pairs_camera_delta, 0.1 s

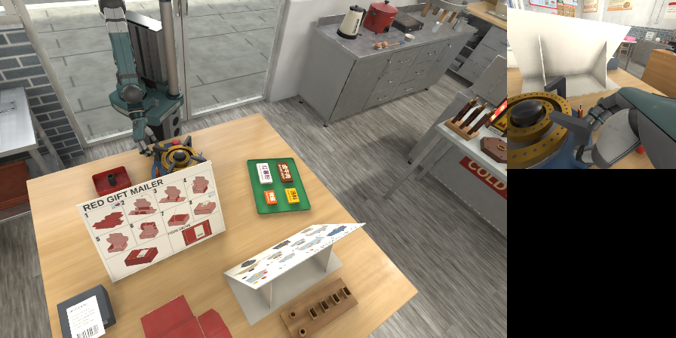R -418 -83 1175, 42 69 60, -23 72 -66, 35, tips 15 22 124, 24 72 125, 6 71 125. Base. Camera 1007, 13 -64 -76

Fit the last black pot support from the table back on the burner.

position x=-12 y=-25 z=-23 rotation rx=+1.6 ry=+0.7 rz=+2.0 grip=-1 thumb thumb_x=+0 thumb_y=-1 thumb_z=+0 index index_x=+0 index_y=+1 index_z=+0 middle middle_x=+0 middle_y=+1 middle_z=+0 | base forward=+0 left=+0 turn_left=+0.0
